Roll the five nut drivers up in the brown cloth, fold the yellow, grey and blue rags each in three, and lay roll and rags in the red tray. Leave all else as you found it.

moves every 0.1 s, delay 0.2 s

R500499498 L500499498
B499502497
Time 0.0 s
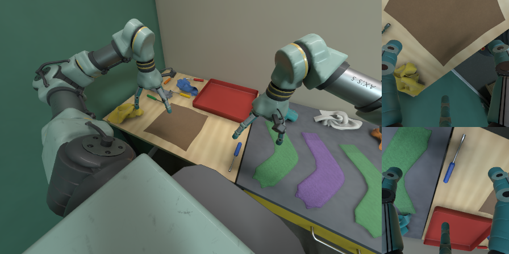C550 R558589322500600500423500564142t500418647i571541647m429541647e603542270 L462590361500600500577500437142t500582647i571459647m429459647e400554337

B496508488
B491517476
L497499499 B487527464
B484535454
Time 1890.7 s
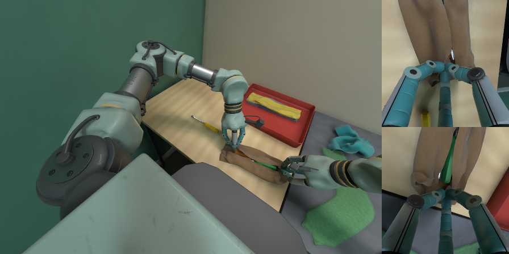C550 R582608291484591539564479574000t500492648i506504647m495505648e630536212 L540609317516591460483463409000t500506646i509495645m496497646e464542358

R502492501 L501491502
R501492501 L501492502
R501493500 L501493502
R501494500 L500494502
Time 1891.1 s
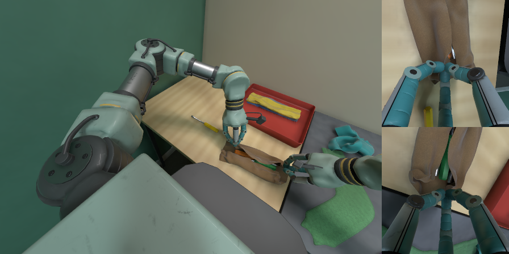C550 R583606291484591539564479574000t500492648i506504647m495505648e630534212 L541606319516590460483463409000t500506646i509495645m496497646e464541358

L500496501
hold
hold
hold
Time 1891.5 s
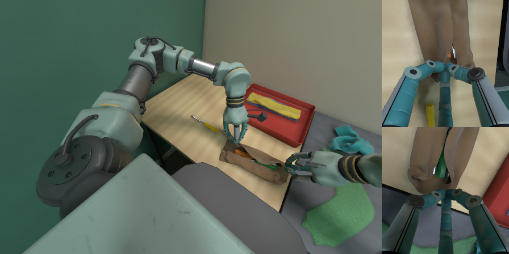C550 R583604292484591539564479574000t500492648i506504647m495505648e630533211 L541604320516591460483463409000t500506646i509495645m496497646e464540358

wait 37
R500498500 L500498501501500499500
R501497502499500499500 L501497502502500499500
R503495503 L502495504502501499500
R503494504498501499500 L503494506503501499500
R504493505 L504493508503501498500
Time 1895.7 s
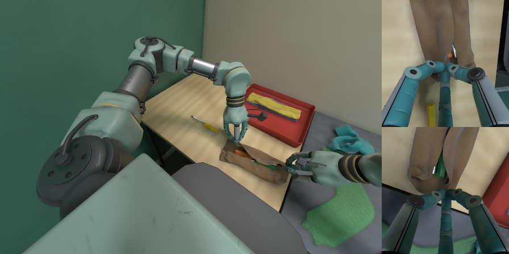C550 R583604292484591539564479574000t500492648i506504647m495505648e630533212 L542604320516591461482464408000t500506646i509495645m496497646e464539358

R505493506498501499500 L505493508504501498500
R506493507498501499500 L505493508504501498500
R506493506498501499500 L505493509504501498500
R506492506498501499500 L505492509504501497500
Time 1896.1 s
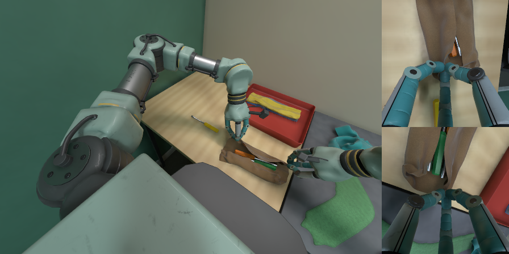C550 R585602294486592537564480574000t500492648i506504647m495505648e629531213 L543602323517592464481468407000t500506646i509495645m496497646e465538358

R505492506498501499500 L505492509505501497500
R505492507498501499500 L505492509505501498500
R505492507498501499500 L505492509504501498500
R506492507498501499500 L505492509504501498500
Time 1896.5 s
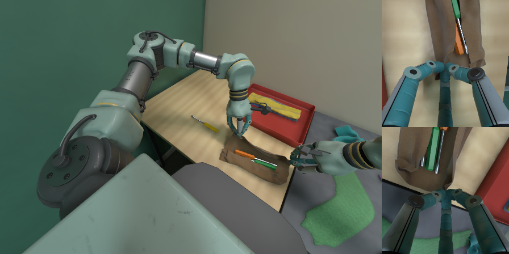C550 R588600296487593535565481574000t500492648i506504647m495505648e628529215 L545600326520593469478473406000t500506646i509495645m496497646e465536357

R505491506498501499500 L505491509504501498500
R505491506498501499500 L505490508504501499500
R504490507498501499500 L504490508504501499500
R504490507 L504490507504501499500e504491498
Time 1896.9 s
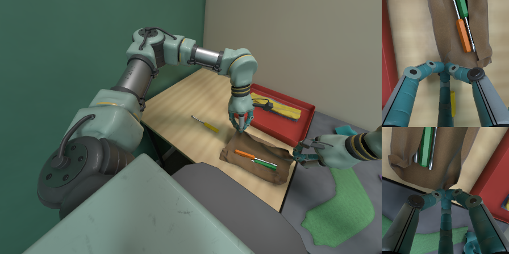C550 R590597299488594533566483573000t500492648i506504647m495505648e627527218 L548597330522594473477478405000t500506646i509495645m496497646e466533357

R503490507498501500500 L504490508504501499500e504491498
R504490506 L504490507504501499500e506489497
R503489506498500499500 L504490507504501499500e504493498
R504489507 L504489507504501499500
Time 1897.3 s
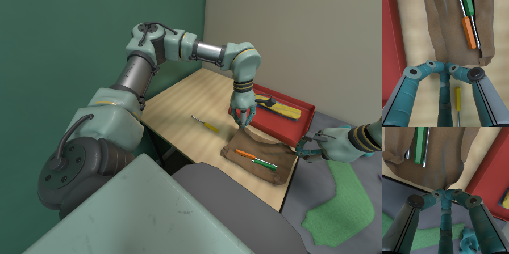C550 R592594301489595531566484573000t500492648i506504647m495505648e626524220 L549594333522595478475483405000t500506646i509495645m496496647e467530356

R503489507499500499500 L504489508504501499500
R504490507499501500500 L504489508504501499500
R503490507498501500500 L504490507504500500500
R503489507 L504489507504500500500
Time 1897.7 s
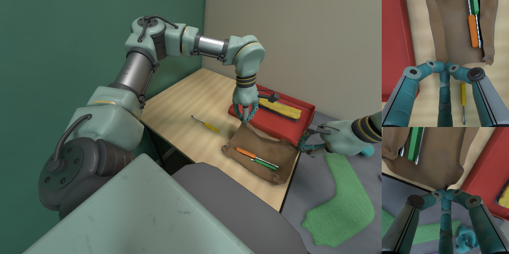C550 R593591304490595529566485573000t500492648i506504647m495505648e625522223 L551591336523596482474488404000t500506646i509495645m496496647e468527356

R503489507498501499500 L504489507504501500500
R503489506 L503490507504501499500
R503490506499501499500 L503490507504501499500
R503491505 L503491506
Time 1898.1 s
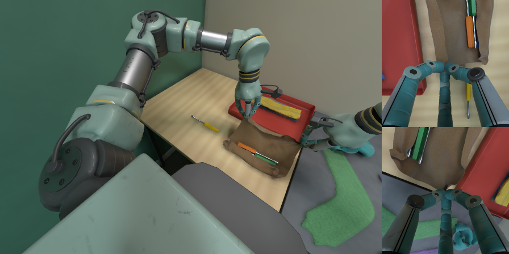C550 R595588307490596527567486573000t500492648i506504647m495505648e623520225 L553588339523596486473493404000t500506646i509495645m496496647e469524355

R503492504499501500500 L503492505503501499500
R502494503 L502494503
R501495502499500500500 L501495502
R500497501 L500496501501500500500
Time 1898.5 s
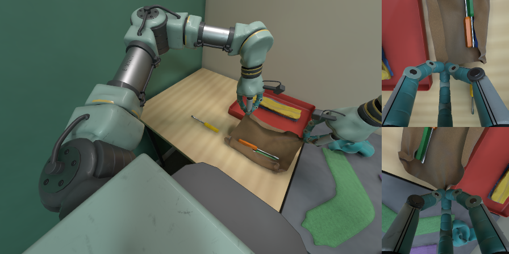C550 R596585309491596526568487573000t500492648i506504647m495505648e622518227 L554585342524596490472497404000t500506646i509495645m496496647e470522354

hold
hold
hold
hold
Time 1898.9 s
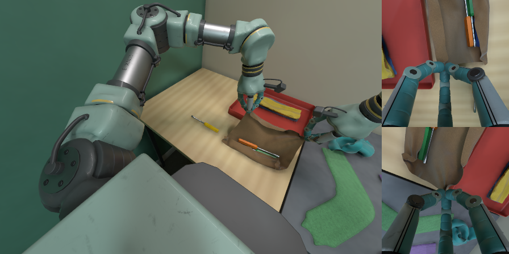C550 R596584310491597525568488573000t500492648i506504647m495505648e621518228 L555584343524597491472498404000t500506646i509495645m496496647e470522354

hold
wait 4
R499496499500500499500 L499497499
R499494498 L499494499501501500500
R499492498 L498492499502502500500
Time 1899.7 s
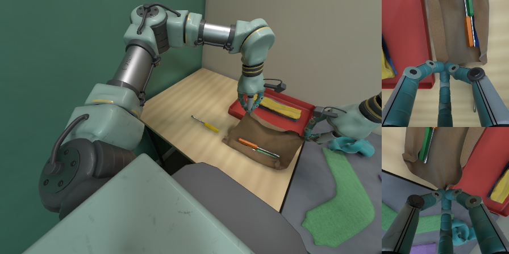C550 R596584310491597525568488573000t500492648i506504647m495505648e621518228 L555584343524597491472498404000t500506646i509495645m496496647e470522354

R498491498500500499500 L498491498503502500500
R498490498500501498500 L497491498503502500500
R498490497 L498491498503503500500
R499491497 L498490499503503499500
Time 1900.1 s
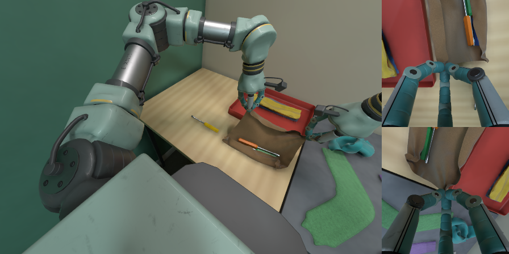C550 R596582309492597525567487573000t500492648i506504647m495505648e621517228 L554582343524597492470500405000t500506646i509495645m496496647e470520353

R499491497501500499500 L498490499503503499500
R499490498 L498490499503502499500
R498490498501500498500 L497491499503502500500
R498490498 L497491498503502500500
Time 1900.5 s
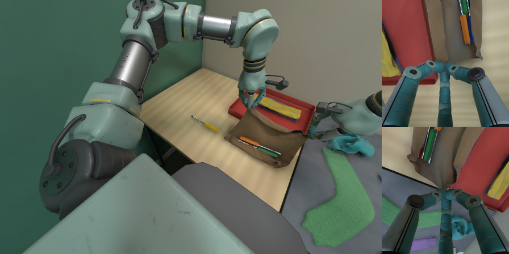C550 R596579309494597525568486572000t500492648i506504647m495505648e620514227 L554579343525597495467504406000t500506646i509495645m496496647e469518353

R498491497500500498500 L497491498503502500500
R498491497 L498491498503502500500
R498491497500500498500 L498491499503502500500
R499491498 L498490499503503500500
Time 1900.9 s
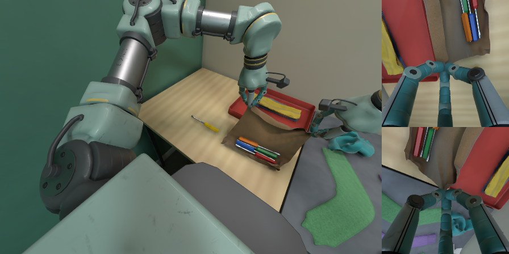C550 R596576309496597526567484572000t500492648i506504647m495505648e620512226 L553576343525597498464507407000t500506646i509495645m496496647e468516352

R499490498 L498490499
R499491498500501499500 L498490498503502500500
R498490497 L498491498503502500500
R498491497500500498500 L497491498503503499500
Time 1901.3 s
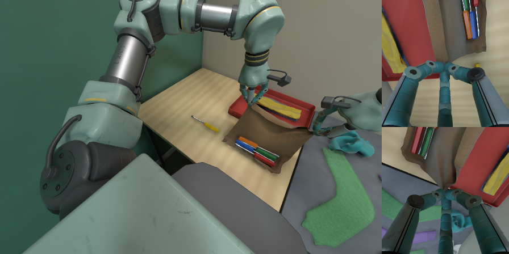C550 R595573308498597525567483572000t500492648i506504647m495505648e619510226 L552573343525597501462510408000t500506646i509495645m496496647e468513351

R498491497 L497491499503503499500
R499492498500500498500 L498491499
R499493499 L498493499502501500500
hold
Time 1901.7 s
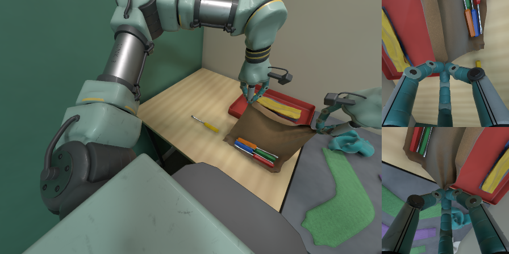C550 R595570307499597525567481572000t500492648i506504647m495505648e618508226 L552570343526597503459514410000t500506646i509495645m496496647e467511350

hold
L500498499
hold
hold
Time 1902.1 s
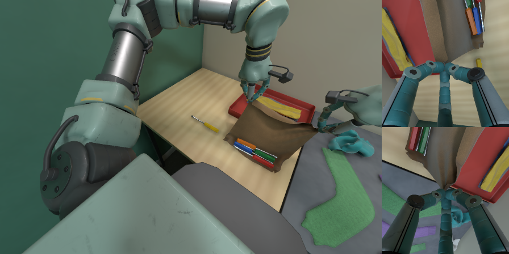C550 R595569307500597525567481572000t500492648i506504647m495505648e617507226 L552569343526597504458515410000t500506646i509495645m496496647e467510350

R499499498501500500500
hold
hold
hold
L499499499
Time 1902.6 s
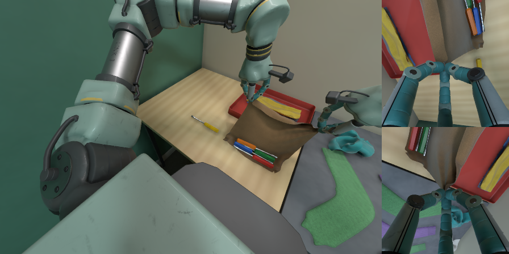C550 R595569307500597526567480571000t500492648i506504647m495505648e618507225 L552569343526597504458515410000t500506646i509495645m496496647e467510350

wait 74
R499496499e497496502 L499496499501501500500
R499494499500500499500 L499494499
R499492499 L499492499501501500500
R499491499 L499491499501501500500
R499491499500500499500 L499491500502501500500
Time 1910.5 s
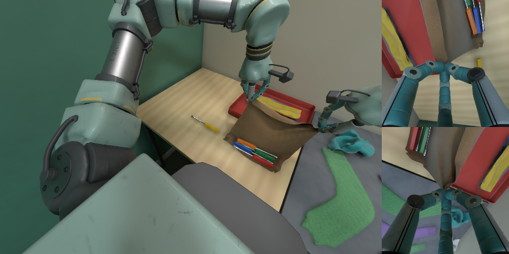C550 R595568307501597526567480571000t500492648i506504647m495505648e617506225 L552568343525597505457516411000t500506646i509495645m496496647e467510350

R499491499 L499491499502501500500
R499491499500500498500 L498492499502501500500
R499491499 L498491499
R498491499 L499491499501501500500
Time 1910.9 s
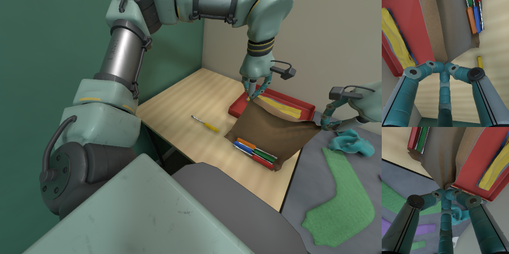C550 R595565307502597526567479572000t500492648i506504647m495505648e616504225 L552565343526596506456517412000t500506646i509495645m496496647e466508349

R498491498501501499500 L499491500501501500500
R499491498 L499491499502502500500
R499491498 L499491499
R499491499500500499500 L499491499502501500500
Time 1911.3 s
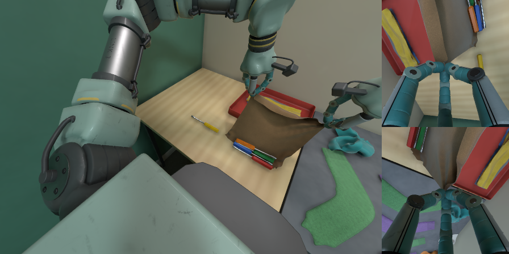C550 R595563307503596526567478571000t500492648i506504647m495505648e615502225 L551563343526596507455518412000t500506646i509495645m496496647e466507348

R499491499 L499491500502501500500
R499492499500500498500 L499491500
R499492499 L499491500502501500500
R499491499500500498500 L499491500502501500500
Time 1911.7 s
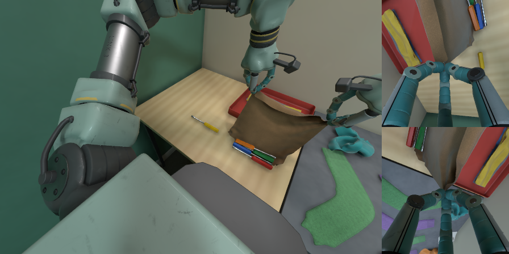C550 R595560307505596527567477571000t500492648i506504647m495505648e614501224 L551560343526596509454520414000t500506646i509495645m496496647e466505347

R499491500 L499491500502502500500
R499491500501500498500 L499492501502502500500
R499492501 L499492501502502501500
R499492501501501498500 L499492501502501501500
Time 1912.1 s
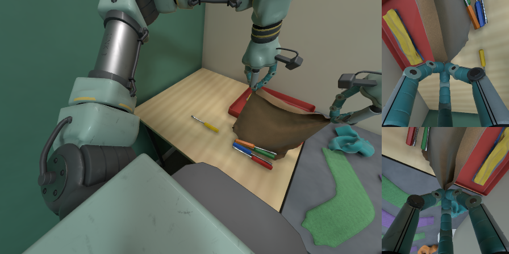C550 R595557307506596527566476571000t500492648i506504647m495505648e613499224 L551557343526596511452522415000t500506646i509494645m496496647e466503346

R499492501500501498500 L500491501502501500500
R500491501 L500491501503501500500
R500491501500500498500 L500491501503502500500
R500492501501500498500 L500492501
